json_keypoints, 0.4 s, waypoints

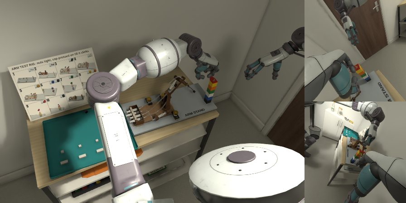R 805 -450 222, 0 1 -100, 9 100 1, 119, tips 21 -14 152, 30 130 154, 6 130 155. L 816 -148 220, 1 -3 -100, -30 95 -3, 5, tips 24 -40 133, 26 -76 135, 9 -55 88. Base. Camera -36 240 1015, 66 -9 -75, -10 -99 4
{"right": {"points": [804.5, -450.7, 342.3, 798.6, -518.9, 221.8, 810.9, -380.5, 222.9], "thumb": [21.3, -13.6, 151.9], "index": [29.9, 129.6, 153.6], "middle": [5.8, 130.3, 154.5]}, "left": {"points": [814.8, -144.1, 340.1, 812.7, -135.8, 219.7, 820.1, -159.4, 220.5], "thumb": [23.9, -40.0, 132.6], "index": [26.5, -75.8, 135.1], "middle": [8.9, -54.6, 88.1]}, "base": [0.0, 0.0, 0.000]}

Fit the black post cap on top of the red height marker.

{"right": {"points": [804.4, -450.1, 342.2, 798.4, -518.6, 221.8, 810.8, -380.1, 222.7], "thumb": [21.2, -13.5, 151.9], "index": [30.0, 129.5, 153.6], "middle": [5.7, 130.2, 154.5]}, "left": {"points": [800.7, 4.5, 325.0, 790.4, 17.4, 204.8, 801.5, -17.2, 205.6], "thumb": [23.9, -32.6, 133.0], "index": [25.3, -82.9, 134.9], "middle": [8.9, -54.6, 93.2]}, "base": [-0.1, 0.1, 0.000]}
